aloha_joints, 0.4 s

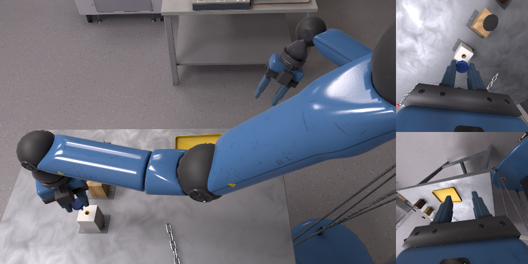R joints -14 -1 105 22 -88 -112, 449 -35 136, 15 43 -89, -75 -54 -39, 46. L joints 38 34 60 0 -94 122, 519 556 145, 0 0 -100, -34 -94 0, 29. Torso joints 845. Base. Camera 30 555 896, 48 -37 -80, -65 -76 -4
[0.662, 0.599, 1.050, 0.004, -1.647, 2.133, 0.31, -0.250, -0.025, 1.837, 0.385, -1.538, -1.961, 0.49, 0.845, 0.000, 0.000, 0.000]

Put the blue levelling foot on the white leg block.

[0.658, 0.598, 1.028, 0.005, -1.623, 2.136, 0.24, -0.250, -0.025, 1.836, 0.387, -1.538, -1.962, 0.49, 0.845, 0.000, 0.000, 0.000]
